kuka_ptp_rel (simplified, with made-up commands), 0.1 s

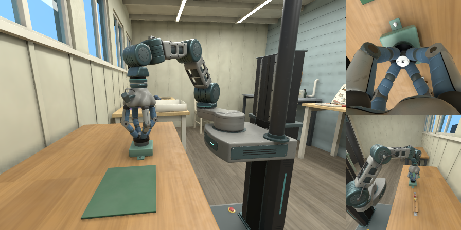R joints 66 -109 35 72 0 73 105, 468 165 75, 0 0 -100, 47 -88 0, 20, tips 0 -21 157, 20 0 157, 0 18 157, -20 0 157. Torso joints 540. Base. Camera 409 724 250, -10 -97 -20, -99 10 -1

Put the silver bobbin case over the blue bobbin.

PTP_REL {A1 0.06, A2 -0.11, A3 -0.10, A4 0.10, A5 0.07, A6 -0.03, A7 -0.01}
GRIP(5.7)
